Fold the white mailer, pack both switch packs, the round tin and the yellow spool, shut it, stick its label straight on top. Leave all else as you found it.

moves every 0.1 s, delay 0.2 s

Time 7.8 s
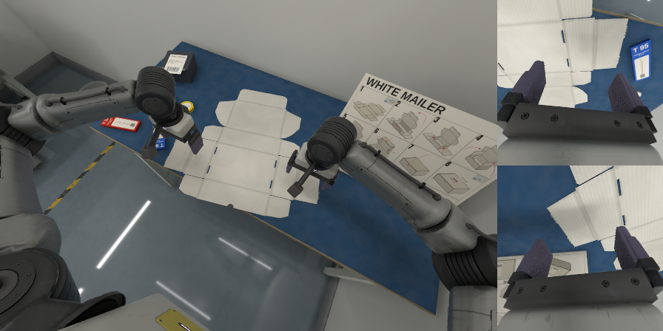C565 R542631302500600500413500548094e599594244 L453621325500600500412500548094e374584306

hold
R500498500 L500498500
R500494500e500494500 L500494500e500494500
R500488500e500487500 L500488500e500487500
R500482501e500482500 L500482500e500482500
R500477500e500479500 L500477500e500480500
R500474500e500477500 L500475500e500478500
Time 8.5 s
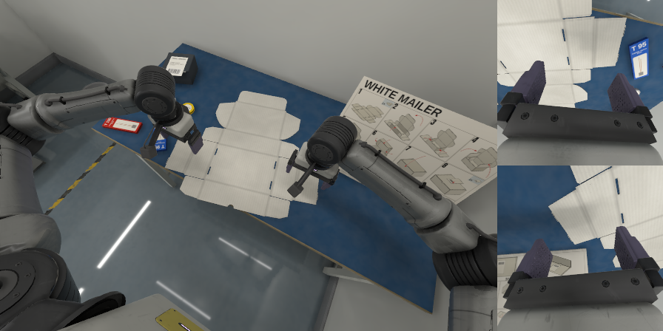C565 R542630302500600500413500548094e599594244 L453620325500600500412500548094e375585306

R500474500e500476500 L500475500e500477501
R500478500e500478500 L500477500e500477500
R500480500e500479500 L500479500e500478500
R500480500e500479500 L500480500e500479500
R500479500e500479500 L500479500e500479500
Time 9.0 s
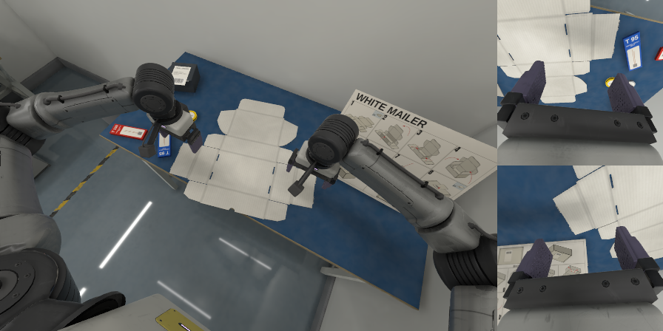C565 R542629302500600500413500549094e599593245 L453619325500600500412500548094e375584306

R500479500e500479500 L500479500e500479500
R500480500e500479500 L500480500e500479500
R500479500e500479500 L500479500e500479500
R500478500e500479500 L500478500e500479500
R500479500e500479500 L500479500e500479500
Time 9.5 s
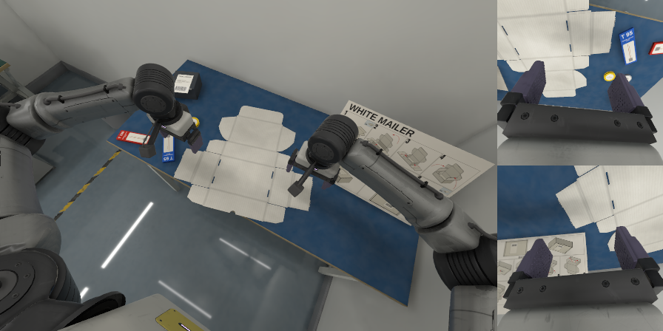C565 R542629302500600500413500548094e599594245 L453619325500600500412500548094e375585306

R500481500e500480500 L500481500e500480500
R500480500e500480500 L500480500e500480500
R500482500e500481500 L500482500e500481500
R500487500e500484499 L500487500e500482499
R500494500e500491499 L500494500e499490499
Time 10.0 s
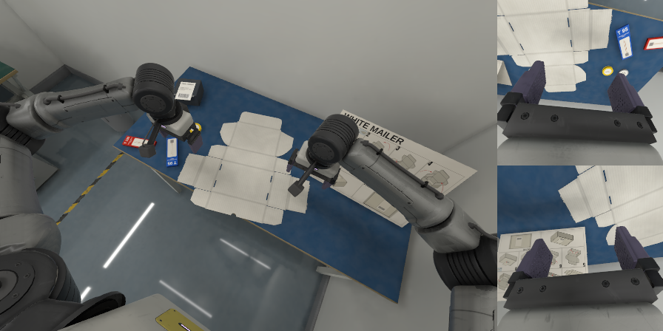C565 R542629302500600500413500549094e599593245 L453619325500600500412500548094e375584306

hold
L500500500
hold
hold
hold
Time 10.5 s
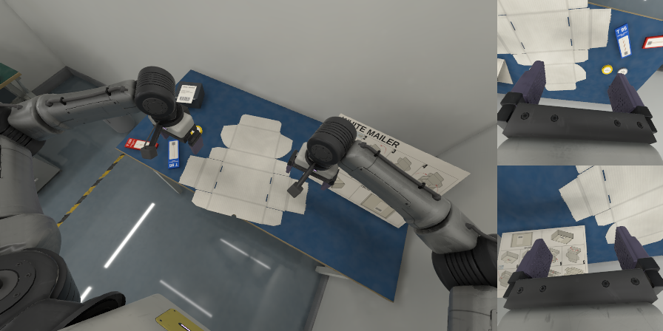C565 R542631302500600500413500549094e599594244 L453621325500600500412500548094e375584306

B503500504
B511500515
B523500530
B534500544
B543499556
B549496564
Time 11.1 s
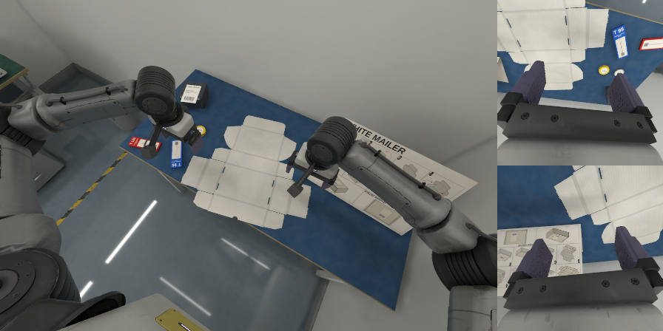C565 R541631302500600500413500549094e599593248 L453621324500600500412500548094e374584306

B553493570
B554491572
B552488570
B548486566
B542486558
